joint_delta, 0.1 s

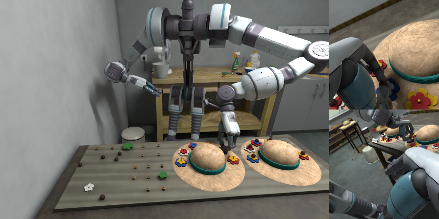R joints -9 48 3 136 103 -85 -5, 222 -175 202, -69 37 -62, 51 86 -4, 119, tips 21 -14 152, 30 130 154, 6 130 155. L joints 61 68 -94 131 9 -77 117, 475 292 41, 11 -9 -99, -84 -54 -4, 2, tips 24 -41 133, 27 -72 135, 9 -56 79. Torso joints 550. Base. Camera 1189 247 541, -86 -30 -41, -32 95 -1

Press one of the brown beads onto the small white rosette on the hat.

Rt500500500 L497498499497497502501498t502487494i503513493m500500500 B500500500
